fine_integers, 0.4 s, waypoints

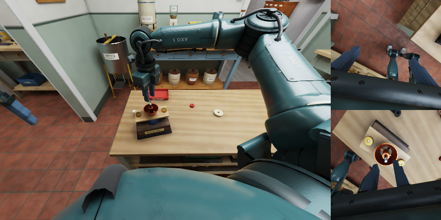R 473 -113 236, 0 1 -100, 64 -77 0, 31. L 421 292 300, 0 0 -100, 0 -100 0, 110. Base. Head -23 46. Camera 104 -31 533, 64 -27 -72, -39 -92 0
47335,-11299,23598,-29521,-10603,-64,3111,42072,29203,29972,-31414,-17,4,11000,0,0,0,-3979,7987

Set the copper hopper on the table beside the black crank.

47384,-11286,16911,-29512,-10628,-56,3110,42081,29203,29970,-31413,-15,3,11000,-4,1,0,-3968,7985
